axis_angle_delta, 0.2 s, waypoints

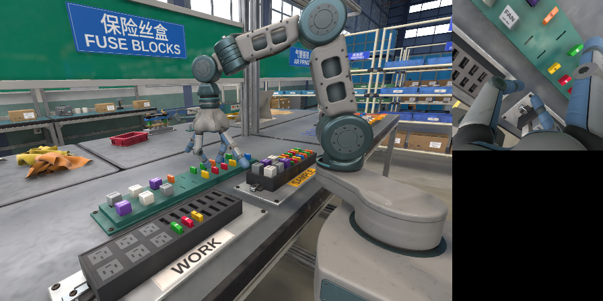R 508 55 108, 0 0 -100, -5 -100 0, 24, tips 0 -22 158, 124 0 139, 0 22 157, -124 0 139. Base. Camera 69 504 326, 62 -73 -29, -77 -64 -4

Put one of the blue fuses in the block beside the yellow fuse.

position: 3.4 -4.6 0.0; rotation: -0.57 -0.77 -0.29 0.4; gripper: 2.4; thumb: 0.0 0.0 0.0; index: 0.0 0.0 0.0; middle: 0.0 0.1 0.0; ring: 0.0 0.0 0.0
base: 0.0 0.0 0.0
